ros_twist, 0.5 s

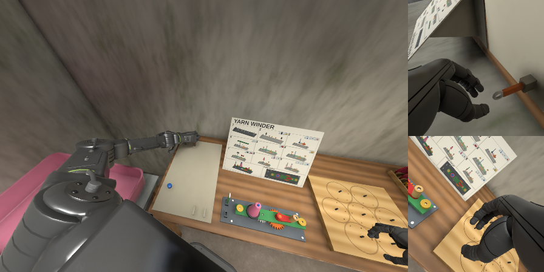R 404 -370 213, 1 0 -100, 91 43 1, 33, tips 12 16 104, 20 62 105, 5 62 105, -9 34 55, -18 33 50. L 598 375 101, 83 26 -50, -30 95 -1, 19, tips 13 -23 105, 20 -55 106, 6 -55 106, -9 -33 56, -18 -33 50. Base. Camera 124 40 699, 61 34 -72, 49 -87 0

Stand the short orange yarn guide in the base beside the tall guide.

right_twist: {linear: {x: 0.000, y: 0.000, z: 0.000}, angular: {x: 0.00, y: 0.00, z: 0.00}}
right_gripper: {position: 0.034}
right_thumb: {thumb_x: 0.000, thumb_y: 0.000, thumb_z: 0.000}
right_index: {index_x: 0.000, index_y: 0.000, index_z: 0.000}
right_middle: {middle_x: 0.000, middle_y: 0.000, middle_z: 0.000}
right_ring: {ring_x: 0.000, ring_y: 0.000, ring_z: 0.000}
right_little: {little_x: 0.000, little_y: 0.000, little_z: 0.000}
left_twist: {linear: {x: 0.001, y: 0.000, z: -0.023}, angular: {x: 0.01, y: 0.01, z: -0.01}}
left_gripper: {position: 0.019}
left_thumb: {thumb_x: 0.000, thumb_y: 0.000, thumb_z: 0.000}
left_index: {index_x: 0.000, index_y: 0.000, index_z: 0.000}
left_middle: {middle_x: 0.000, middle_y: 0.000, middle_z: 0.000}
left_ring: {ring_x: 0.000, ring_y: 0.000, ring_z: 0.000}
left_little: {little_x: 0.000, little_y: 0.000, little_z: 0.000}
cmd_vel: {linear: {x: 0.000, y: 0.000}, angular: {z: 0.000}}
